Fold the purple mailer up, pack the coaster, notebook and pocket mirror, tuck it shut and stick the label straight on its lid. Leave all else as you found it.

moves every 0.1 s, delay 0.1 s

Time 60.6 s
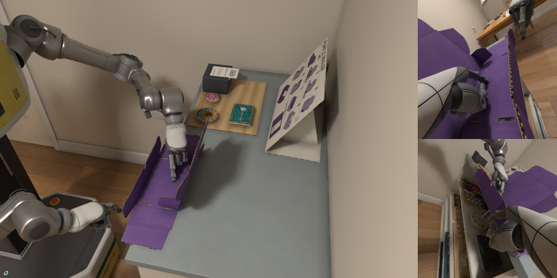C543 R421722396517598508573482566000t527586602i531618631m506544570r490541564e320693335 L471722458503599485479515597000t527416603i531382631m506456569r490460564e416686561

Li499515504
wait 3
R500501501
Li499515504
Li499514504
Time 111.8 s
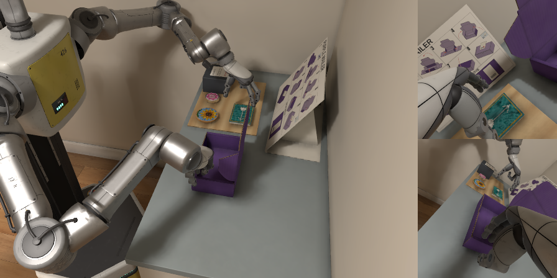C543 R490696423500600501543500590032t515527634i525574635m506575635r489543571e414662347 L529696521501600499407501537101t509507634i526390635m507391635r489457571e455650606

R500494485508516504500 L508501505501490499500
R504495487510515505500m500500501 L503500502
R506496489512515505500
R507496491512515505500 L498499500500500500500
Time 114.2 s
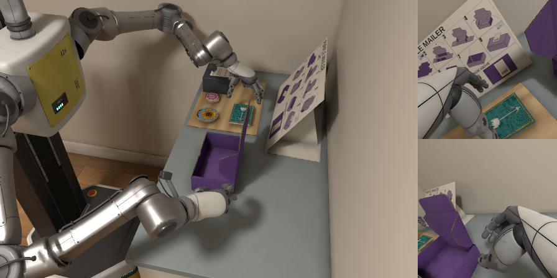C543 R504687405509561579600495492032t515527634i525574635m506574636r489544571e390678343 L533697524501600500403502523101t509507634i526390635m507391635r489457571e457652604

Rt498491502i501511503m500506501r500499506
Rt496479502i500522503m500519502r499502528
Rt495471500i499531499m500530501r498523552
Rt496473497i499523497m500524500r497562551
Ri499514496m500519497r500560529
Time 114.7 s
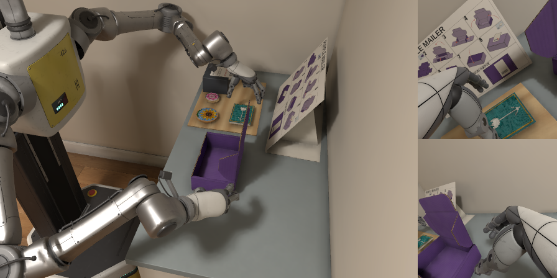C543 R504687405509561579600495493074t511506637i526598638m507594638r488546603e390678343 L533697524502600500403502523101t509507634i526390635m507391635r489457571e457652604

Rm500510498r502543506
Ri500503499r502518498
hold
L499507499e501503498
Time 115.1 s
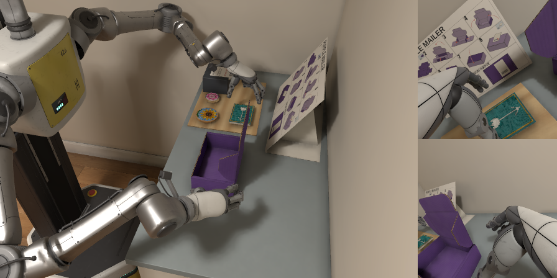C543 R504687405509561579600495493104t509490633i524608636m507613635r489610632e390678343 L533697524502600500403502523101t509507634i526390635m507391635r489457571e457652604

L499520497e501510496
R499499500 L498532497
L498537498
L499533500
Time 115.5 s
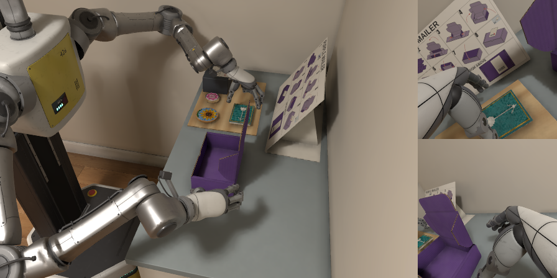C543 R504687405509561579600495493104t509490633i525610636m507613635r489613631e390678343 L532704523501600500403501523101t509507634i526390635m507391635r489457571e457656603

L499525500
L499515500
hold
hold
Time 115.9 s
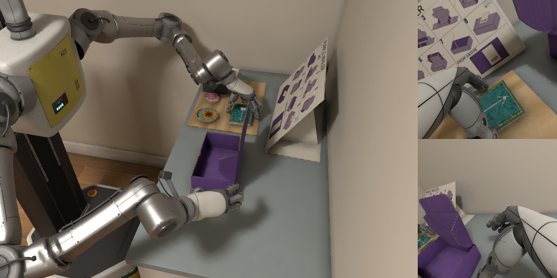C543 R504687405509561579600495493104t509490633i525610635m507613635r489613631e390678343 L532715523501600500403501523101t509507634i526390635m507391635r489457571e455662602

hold
Lt501496500i500504500m500503500
Lt501495500i500505500m500505500
Lt501496500i500505500
Lt501496500i500505500m500505500
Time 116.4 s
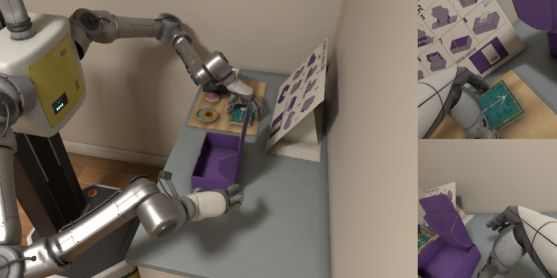C543 R504687405509561579600495493104t509490633i525610635m507613635r489613631e390678343 L532715523502600500403502523093t510504634i526394636m507394635r489457571e455663602

Lt501495500i500505500m500505500
Li500505500m500505500
Lt501495500i500505500m500505500
Lt500499500i500505500m500505500
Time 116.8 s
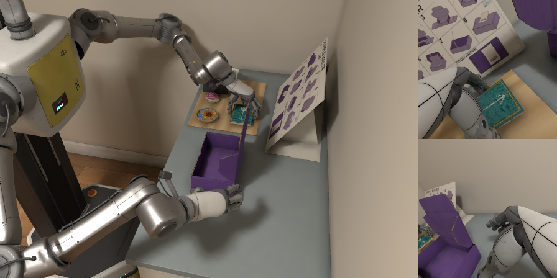C543 R504687405509561579600495493104t509490633i525610635m507613635r489613631e390678343 L532715523502600500403502523082t511498634i526400635m507400635r489457571e455663602

Li500499500m500505500
Lt500496500i500501500m500501500
Lt501487501i500504501m500502500r500499498
Lt501481500i499509500m500506499r500500497
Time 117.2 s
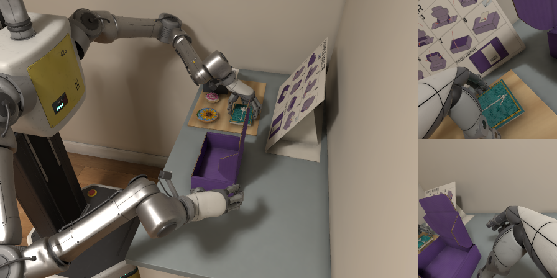C543 R504687405509561579600495493104t509490633i525610635m507613635r489613631e390678343 L532715523501600500403502523079t511498634i526402635m507403635r489457571e455663602

L499499500t501481500i499510500m500509499r500500497
Lt501482500m499510499r500500497
Lt500482499r500500497
Lt500482499r500500497
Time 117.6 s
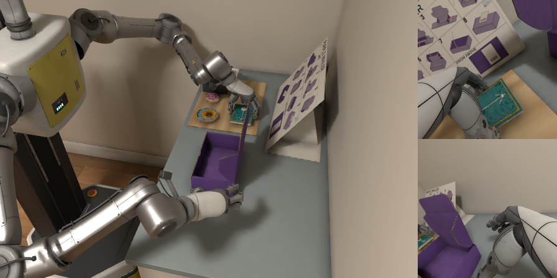C543 R504687405509561579600495493104t509490633i525610635m507613635r489613631e390678343 L532715523502600500403502523076t511495634i525403635m507403635r489456567e455663602

Lt500482499m500509499r500499497
Lt500482500r500499497
Lt500482500r500499497
Lt500482500r500499497
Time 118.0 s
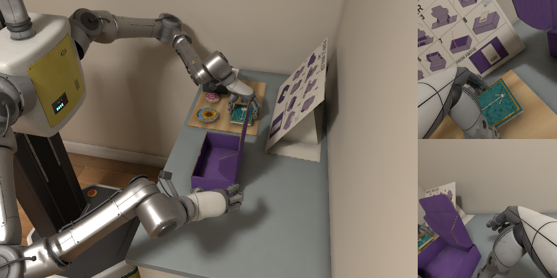C543 R504687405509561579600495493104t509490633i525610635m507613635r489613631e390678343 L532715523502600500403502523076t511495634i525403635m507403635r489456563e455663602

Lt500482500
Lt500482500r500499498
Lt500482500r500499499
R503499499t501505501i500499500m500496500r500496500 L499495500t500482499
R511499497t501509501i500495500m500493500r500492500 L499489500t500482499r500499500
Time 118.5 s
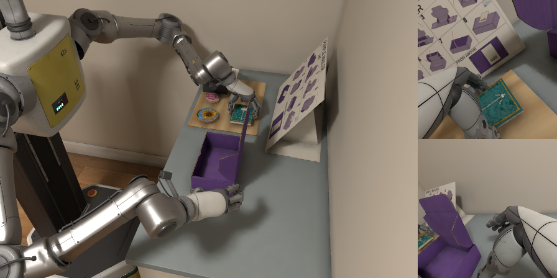C543 R504687405509561579600495493104t509490633i525610636m507613635r489613631e390678343 L532715523501600500403501523076t511495634i525403635m507403635r489454560e455663602

R525500495t502511501i500493500m500490500r500490500 L499475500t500482500
R540502492500501500500t502510500i500495499m500490500r500489500 L499459500t499482500
R547503498t502509500m500490500r500489500 L498451500500501500500t499482500e507470504
R545505512t502509500i500496499m500490500r500489500 L495455498500504500500t499482500
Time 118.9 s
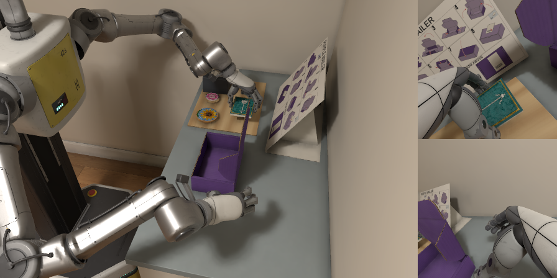C543 R516688402509561579600495492081t511504634i524600636m507601635r489600631e399677346 L532704523502600499403502523076t511495634i525403635m507403635r489453560e456658603

R536504524t502510500i500493499m500489500r500490500 L491467496500509500500t499482500
R523502529t502510500i500491500m500489500r500490500 L487481493500514500500t499482499
R511499523t501509500i501490500m500489500r500490500 L485490491500518500500t499482499
R503499512t501508500i501490500m500495500r500495500 L483496490500519500500t499482499
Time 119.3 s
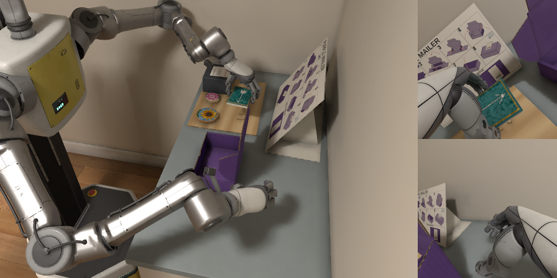C543 R530690411509561579600495492058t513516634i524592636m507587635r489586631e413678355 L529693520502600500407502537076t511495634i525403635m507403635r489453560e456649606

R500499503t500502500i500489500m500495500r500495500 L482498489500520500500t499482500
Rt500502500i500495500 L482499489500520501500t499482500i500509501
Rt500499500i500499500m500499500r500498500 L483499489500520501500t499482500
Rt500506499i500498499m500498499 L484499487500519500500t499482499
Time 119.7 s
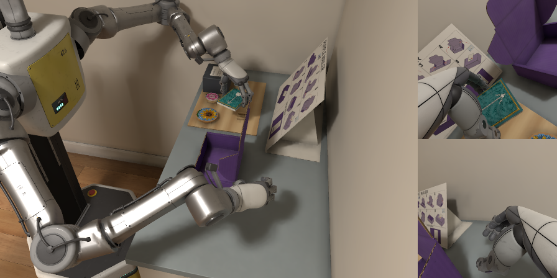C543 R530690413510561579600495492045t514520634i525581636m506580635r489580631e415678356 L522692516501600500421501561076t511495634i526403636m507403635r489453560e455645608

Rt500501500i500498500m500499500 L484499485500519500500t499482499
Rt500503500i500498500 L485498482499520500500t499482500
Rt500499500 L486499478499520501500t499482500
Rt500499500 L487500475500520501500t498482500
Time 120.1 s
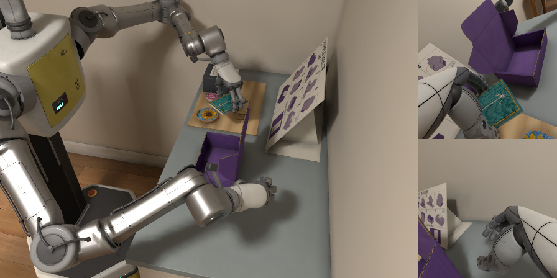C543 R530690413510561579600495492040t514523634i525579635m506580635r489580631e415678356 L516692510502600499441502581076t511495634i526403636m507403635r489453560e456643608

L488500471500520500500t499482500
L489499469500519500500t498482500
L490500465500519500500t498482499
L491500462500519500500t498482499
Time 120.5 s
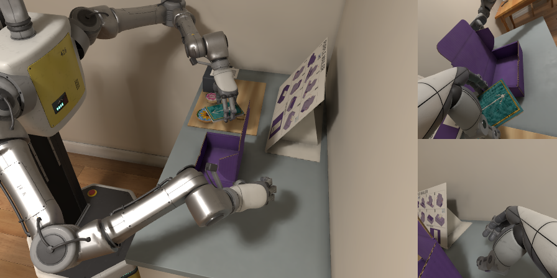C543 R530690413510561578600495492041t514522634i525579635m506580635r489580631e415678356 L512693498501600499466501594076t511495634i526403636m507403635r489453560e462644601

L491501460500520500500t498482499
L491500460500520500500t498482500
L492500459499519500500t498482500
L492500460499519500500t498482500
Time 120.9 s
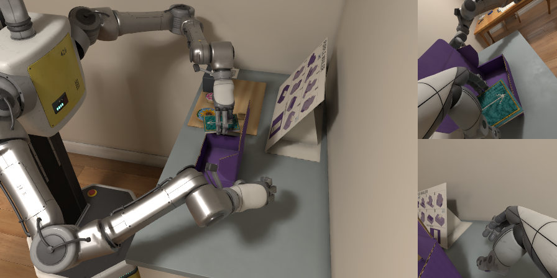C543 R531690413510561578600495492041t514522634i525579635m506580635r489580631e415678356 L509693481500600499494501600076t511495634i526403636m507403635r489453560e471647588

L493502459500519500500t498482500
L494504459500517500500t498482499
L497511460500512500500t498482499e515507456
L501521465500506500500t498482499e510511462
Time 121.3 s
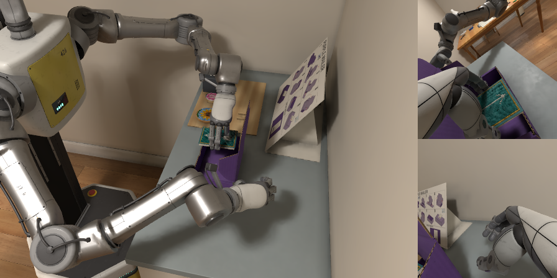C543 R530690413510561579600495492041t514522634i525579635m506580635r489580631e415678356 L506695464499600499519501598076t511495634i526403636m507403635r489453560e479649572

L503529475t498482500
L501534489499500499500t498482500
L500533499t498482500
L500531502t498482500
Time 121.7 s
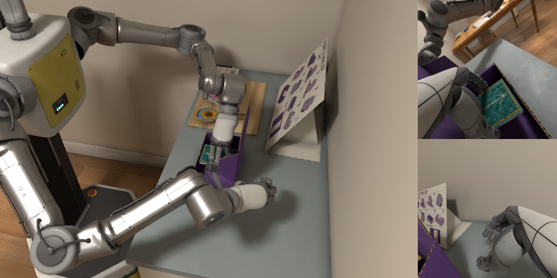C543 R530690412510561579600495492041t514522634i525579635m506580635r489580631e415678356 L507708455499600499522501597076t511495634i526403636m507403635r489453560e481655560

L502523501t498482500
L504514500t498482499
L503505500t498482499
Lt498482499
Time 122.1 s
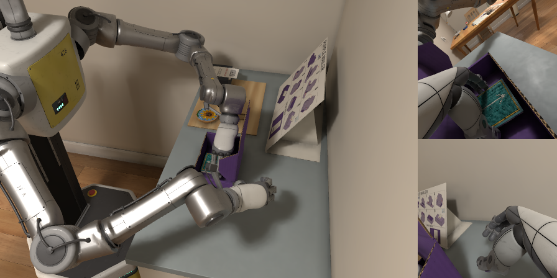C543 R530690412510561579600495492041t514522634i525579635m506580635r489580631e414678356 L509716455499600498522502598076t511495634i526403636m507403635r489453560e480660559

L499499501t498482500
Lt498482500
Lt498482500
Lt498482500
Lt498482500
R499498501 L499498501t498482499
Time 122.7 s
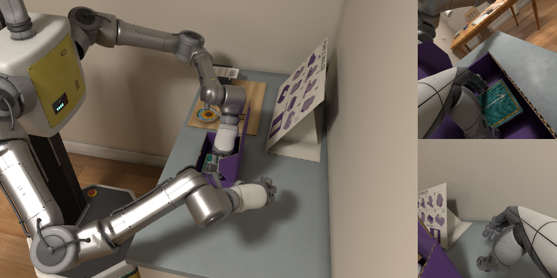C543 R530690413510561579600495492041t514522634i525579635m506580635r489580631e415678356 L509716455500600498522502598076t511495634i526403636m507403635r489453560e479661559

Lt498482499
Lt498482499
Lt498482500
Lt498482500
Lt498487500i500507500m500506500
Lt499495500i500502500m500502500
Lt500500499i500499500m500499500
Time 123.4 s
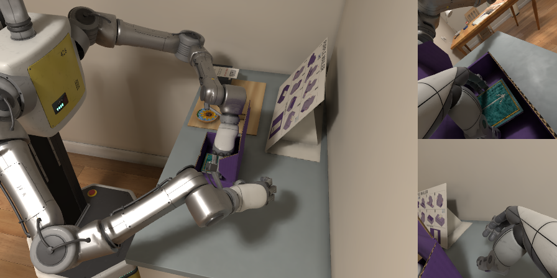C543 R530690413510561579600495492041t514522634i525579635m506580635r489580631e415678356 L509716456500600498522502598076t511495634i526403636m507403635r489453560e479661559

Lt500501500
Li500499500m500499500
Lt500500501m500499500
Lt500502500i500497500m500497500
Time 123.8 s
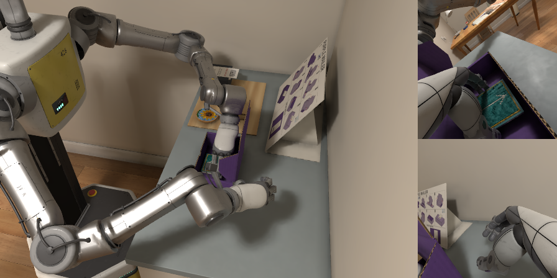C543 R530690413510561579600495492041t514522634i525579635m506580635r489580631e415678356 L509716456500600498522502598080t511498634i526401636m507402635r489453560e479661559

Lt499506500i500493500m500493500r500501503
Lt498510500i499489500m499491500r500503506
Lt499506500i499494500r500503507
Li499500500r500502507
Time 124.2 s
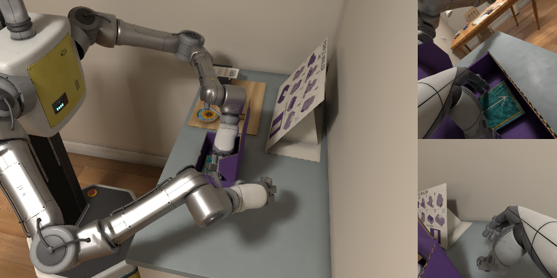C543 R530690413510561579600495492041t514522634i525579635m506580635r489580631e415678356 L509716456500600498522502598095t510504634i526392636m507395635r489455563e479661559

Li500501500
Li501495498r500500503
hold
R498499502
R493498506 L499501501
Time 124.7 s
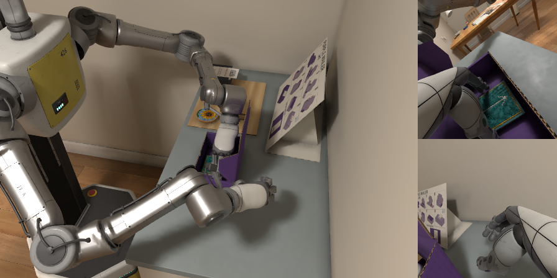C543 R530690413510561579600495492041t514522634i525579635m506580635r489580631e415678356 L509716456500600498522502598097t509506634i526394637m506392635r489457571e479661559

R487498510 L499504501
R479498512 L499505501
R475499512 L499504501
R475499514 Lt500496501m500502501
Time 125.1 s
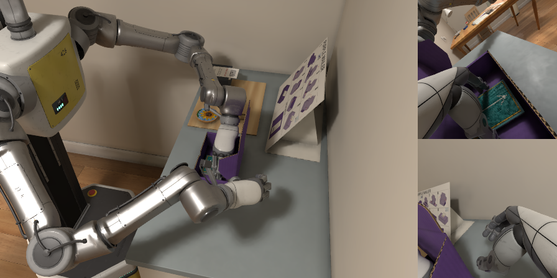C543 R526689416510561578600495492041t514522634i525579635m506580635r489580631e411680355 L509717456500600498522502598097t509506634i526394637m507392635r489457571e479661559

R478499518t500501500r500499500 Lt500492501i500498499m500504500r500500498
R486499523 Lt500487502i499500500m500506501r500500497
R493499525t500502500i500498500m500498500 Lt500487502i500499500r500500497
R500499524t500502500m500499500r500497500 Lt500489502i500499500r500500497
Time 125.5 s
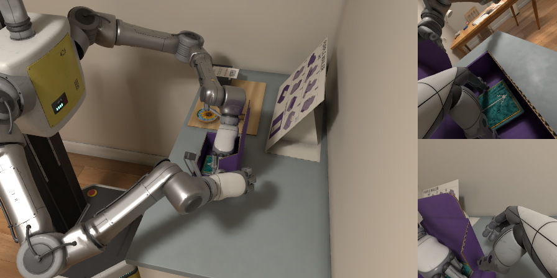C543 R517689422510561578599494491041t514523634i525579635m506580635r489580631e406684355 L509717456500600498522502598095t509505634i525395637m506393635r489457569e479661559

R503499521t500508498i500495499m500497499r500495500e511502510 L499504501t500492501i500498499m500503500r500500497
R505500516t501515497i499492499m500496499 Lt500494501r500499497
R504500512t501514497i499493499m500496499r500496500 Lt500494500r500499497
R504500509t500503500i500499500m500499500 Lt500495501m500502500r500499497
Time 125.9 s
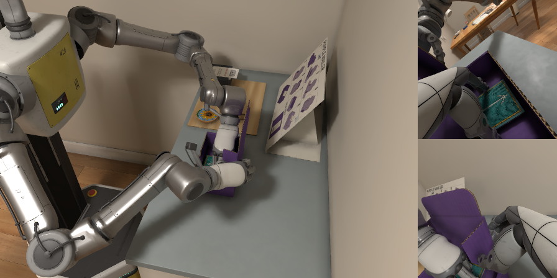C543 R518689431510561578600495492030t515529633i525574635m506576635r489575631e410686358 L509717456500600498522501598092t510503634i525396637m507394635r489456565e479661559

R504500508t499500501i500499500m500498500r500496500 Lt500495501i500496499r500499498
R504500507t499501500i500499500 Lt500497501m500500501
R503500505t500503500i500498500m500498500r500497500 Lt500498500i501495498r500500501
R503500502t500505499i500498500m500498500r500497500 Lt500499500r500501503
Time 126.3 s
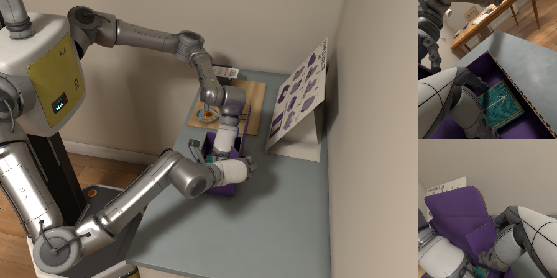C543 R520689434510561579600495492024t516532633i524571635m506573634r489571631e412687360 L509717455500600498522501598093t510504634i525395637m507394635r489455562e479661559

Rt500505499i500497500m500497500 Lt500498500
Rt500507499i500497500m500497500r500498500 Lt500498500i500496499
R500499501t500507498i500496499m500497499 Lt500499500m500499500r500500501
Rt500509498i500495499m500497500r500498500 L499499500500500500500i500496499
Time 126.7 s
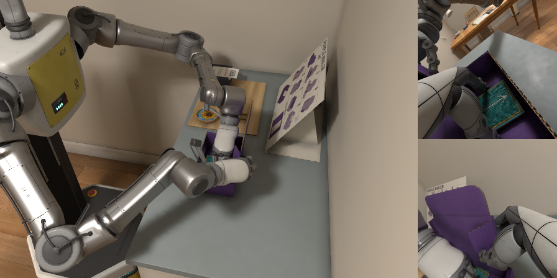C543 R521690434510561579600495492018t516536633i524568635m506570634r489568631e412686361 L509717455500600498522502598093t510504634i525395637m507394635r489456565e479661559

Rt500509498i500494499m500497500r500498500 Lr500500501
R499499500t500509498i499494499m500497500
Rt500509497i499493498m500496499r500497500 L499500501r500500501
Rt500509497i499492498m500496499r500497500
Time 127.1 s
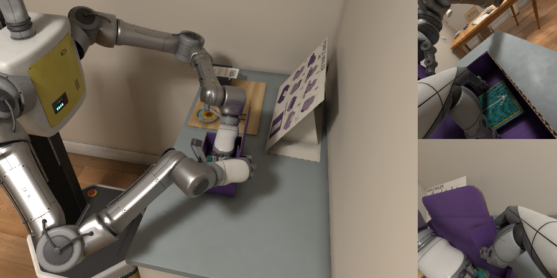C543 R521690434510561579600495492009t517541632i525565634m506567634r489566631e413687361 L509717455500600498522502598095t510503634i525391636m507394635r489456566e479661559

Rt499505499i500494499m500498500
Rt498499501i500497500m500501501r500498500 L499501501t500501500i500499500r500500501
Rt498501500i499496499m500500501r500498500 L499504502m500499500
R500500501t499503499r500498500 L499505502r500500502
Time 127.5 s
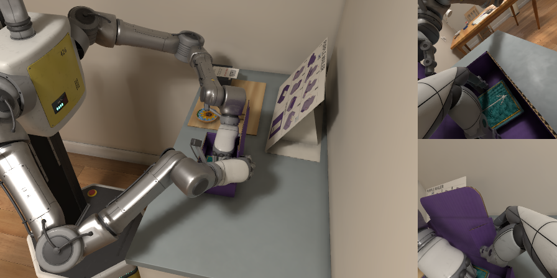C543 R521690434510561579600495492006t517542632i525564635m506564634r489563631e412687361 L509717455500600498522502598095t510503634i525391636m507393635r489456567e479661559

R501501502t499504499m500498500r500498500 L499505502500500501500
R502501502t499504499i500496499 L499505502
R502501501t499505499i500496499
Rt499507497i500495498m500499499
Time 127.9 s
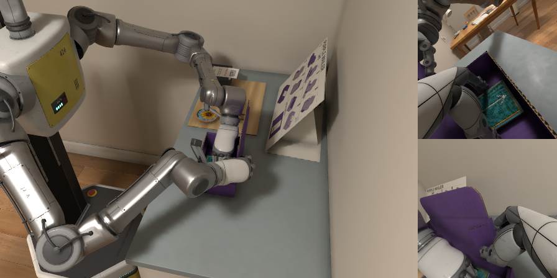C543 R521690434510561579600495492006t517541633i524563635m506563634r489560631e413687361 L509717455500600498522501598095t510503634i525392636m506393635r489456569e479661559

R501500502t499510497i499494498m500498499
Rt499511496i499492497
Rt500513495i499491497m500498499 Lr500501501
Rt500515494i499490496m500498499 Lt500501500
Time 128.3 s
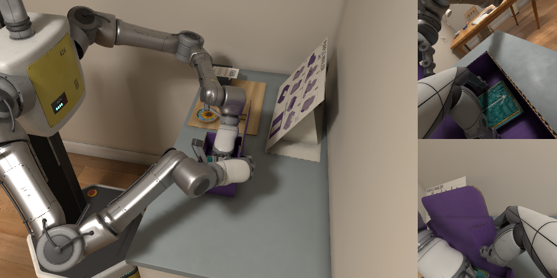C543 R522690434510561579600495492004t517542633i524563635m506561634r489560631e413686362 L509717455500600498522501598095t510503634i525392636m506393635r489456569e479661559

Rt500515494 L499504502
Rt500515494m500497499 L499502502
Rt499515494 L499500502
Rt499514495 L499498502t500499500m501500500r500500499
Rt499514494 L498497502t500498500i501500500m501501500r500499498
Rt499514494 L498497501t500496501m500502500r500499497
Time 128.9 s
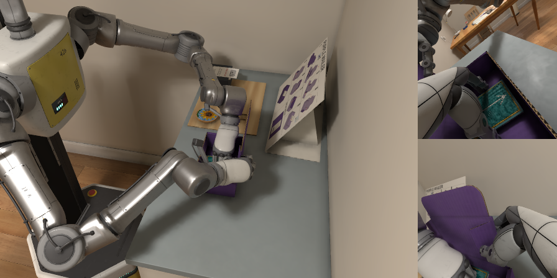C543 R522690434510561579600495492003t517543632i525563634m507561634r489560631e413686362 L509717456500600498522502598095t510504634i525392636m507393635r489457570e479661559

Rt499515495i498489497r500499500 L498494500t500503499i500497498m500499500r500500503
Rt499514495 L498488500m500498500
Rt499512496i498490497m500498499 L497477502
Rt499514495m500497499 L494464504t500502500
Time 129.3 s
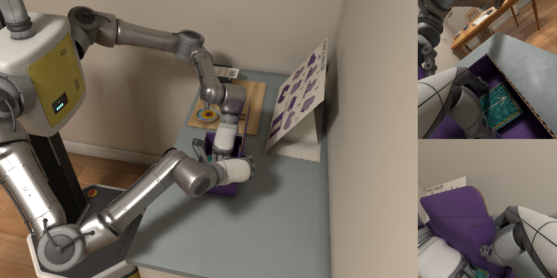C543 R522690434510561579600495492003t517543633i525563635m507561634r489559631e413686362 L508715456500600498522502598095t510504634i525393636m507393635r489456571e479660560

Rt499515495i499489496 L493458512
Rt499516494i499488496m499496499r500499500 L494462524
Rt499516494r500498500 L494472536500499500500t499503500m500496500
Rt499516494 L495481545500497500500t499504499i500494498m500495500e489485539
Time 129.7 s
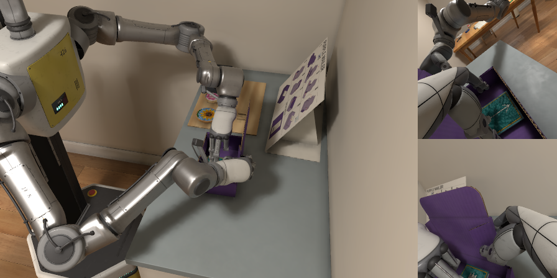C543 R522690434510561579600495492003t517543633i525563635m507561634r489559631e413686362 L506700460500600498522502598097t509506634i525393637m507392635r489456572e480653566

Rt499516494m500496498r500497499 L495489546500494501500
Rt499516493 L495495542500489501500m500499500
Rt499516493 L495499537501485501500
Rt499517493 L495500534501482501500
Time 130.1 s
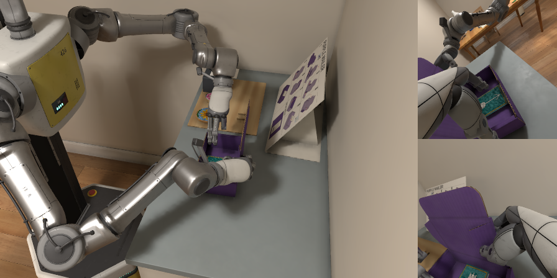C543 R522690434510561579600495492003t517542633i525562635m506561634r489558631e413686362 L504695478500600498513502599104t509510633i525391636m507387635r489456572e474648583

R498500500t498514495i498490496m500497499 L495501532500481501500
R497500500t498512496i498491497m500498499r500499499 L494501531500480500500
R497500500t499507498i499495498m500499499r500499500 L494501531500481500500
R496500500t500501500i500499500m500499500r500499500 L494501531500481500500
